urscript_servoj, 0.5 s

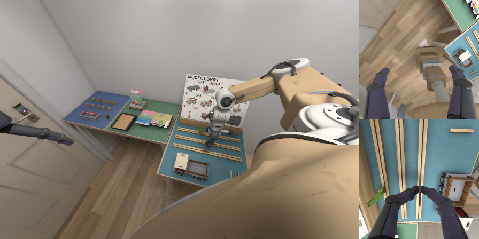R joints 79 66 -114 114 -59 -18 4, 267 -402 966, 0 0 -100, -64 77 0, 0, tips 0 -6 146, 0 8 146. L joints 131 16 -106 94 -84 39 -105, 376 161 1306, 0 0 -100, 0 -100 0, 126, tips 0 75 146, 0 -74 147. Torso joints 701. Base. Head -36 48. Camera 79 -49 1568, 54 -39 -75, -59 -81 0
servoj([1.3734, 1.1542, -1.9922, 1.9842, -1.0325, -0.3091, 0.0629]) # right
rq_move(255) # right
set_thumb([0.000, -0.006, 0.146]) # right
set_index([0.000, 0.008, 0.146]) # right
servoj([2.2867, 0.2712, -1.8562, 1.6386, -1.4588, 0.6772, -1.8364]) # left
rq_move(0) # left
set_thumb([0.000, 0.075, 0.146]) # left
set_index([0.000, -0.074, 0.147]) # left
set_torso([0.701])
set_base([0.000, 0.000, 0.0000])
set_head([-0.6270, 0.8378])

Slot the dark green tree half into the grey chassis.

servoj([1.3289, 0.8673, -2.0072, 2.2472, -1.1373, -0.4909, 0.5887]) # right
set_thumb([0.000, 0.006, 0.140]) # right
set_index([0.000, -0.010, 0.137]) # right
servoj([2.2862, 0.2702, -1.8553, 1.6388, -1.4583, 0.6765, -1.8345]) # left
set_base([0.000, 0.000, -0.0003])
set_head([-0.6259, 0.8378])
